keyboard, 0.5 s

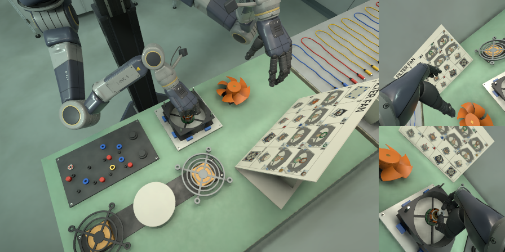R -7 625 394, 0 100 0, 77 0 -63, 6, tips 18 32 107, 18 61 108, 6 45 63, -10 42 56, -22 41 51. L 210 440 425, 0 100 0, -51 0 86, 96, tips 15 12 123, 21 -106 124, 4 -106 125, -13 -107 122, -28 -104 102. Base. Camera 680, 0 88 47, 100 0 0

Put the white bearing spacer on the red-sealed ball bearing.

R> d1 f3 x6
